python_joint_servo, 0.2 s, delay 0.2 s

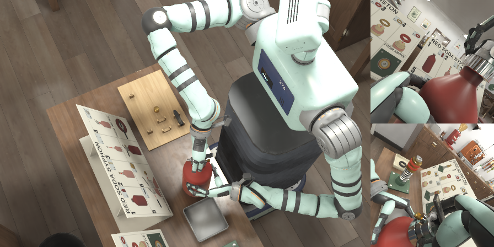R joints 101 35 -92 117 -138 59 -129, 376 75 257, 0 -1 -100, 61 79 -1, 39, tips 12 16 104, 19 67 106, 4 68 105. L joints -6 35 -32 115 33 0 77, 377 92 148, 26 -96 -9, -97 -26 0, 81, tips 13 15 101, 18 -90 104, 4 -89 105. Torso joints 297. Base. Camera 661 491 1677, -19 -35 -91, -90 44 2
right.servo_j([1.768, 0.614, -1.597, 2.049, -2.416, 1.037, -2.250])
right.gripper.move(0.039)
right.move_thumb(0.012, 0.016, 0.104)
right.move_index(0.019, 0.067, 0.106)
right.move_middle(0.004, 0.068, 0.105)
left.servo_j([-0.107, 0.609, -0.560, 2.002, 0.571, -0.002, 1.346])
left.gripper.move(0.081)
left.move_thumb(0.013, 0.015, 0.101)
left.move_index(0.018, -0.090, 0.104)
left.move_middle(0.004, -0.089, 0.105)
torso.move(0.297)
base.move(0.000, 0.000, 0.000)

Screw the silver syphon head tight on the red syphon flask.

right.servo_j([1.907, 0.358, -1.636, 1.966, -2.586, 1.721, -1.575])
right.gripper.move(0.024)
right.move_thumb(0.014, 0.022, 0.103)
right.move_index(0.018, 0.063, 0.105)
right.move_middle(0.004, 0.064, 0.105)
left.servo_j([-0.106, 0.610, -0.562, 1.998, 0.570, 0.003, 1.345])
left.gripper.move(0.077)
left.move_thumb(0.013, 0.010, 0.103)
left.move_index(0.017, -0.083, 0.106)
left.move_middle(0.003, -0.087, 0.106)
